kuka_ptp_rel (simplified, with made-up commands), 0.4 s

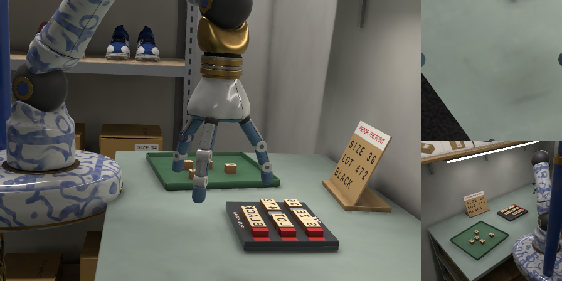R joints 30 31 -30 87 16 66 -9, 376 -385 159, -1 0 -100, 60 -80 -1, 142, tips 0 -82 146, 71 41 146, -71 41 147. Torso joints 536. Base. Camera 259 -1115 372, 14 97 -21, 99 -14 5

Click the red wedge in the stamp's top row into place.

END
